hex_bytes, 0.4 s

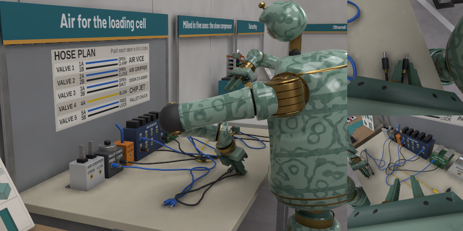R 252 264 1914, -65 64 -41, -52 1 85, 28. L 247 515 1503, 45 82 37, 63 0 -78, 16. Base. Camera 532, 0 20 98, 100 0 0

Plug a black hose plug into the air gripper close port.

800800800800800800BDD80080980480F8107FFEE7800800800
